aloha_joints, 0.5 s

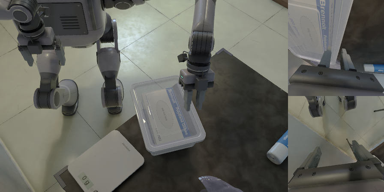R joints 120 10 -90 96 -60 92 -93, 341 2 164, 0 0 -100, 0 100 0, 94. L joints -25 112 24 94 105 -61 25, 490 474 99, 43 -3 -90, -17 98 -11, 30. Torso joints 113. Camera 942 291 829, -56 3 -83, 4 100 1
[-0.435, 1.948, 0.413, 1.649, 1.832, -1.059, 0.438, 0.32, 2.091, 0.179, -1.565, 1.679, -1.051, 1.610, -1.630, 1.00, 0.113]

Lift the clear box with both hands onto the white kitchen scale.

[-0.424, 1.958, 0.422, 1.640, 1.848, -1.081, 0.429, 0.38, 2.080, 0.177, -1.567, 1.661, -1.053, 1.599, -1.627, 0.57, 0.113]
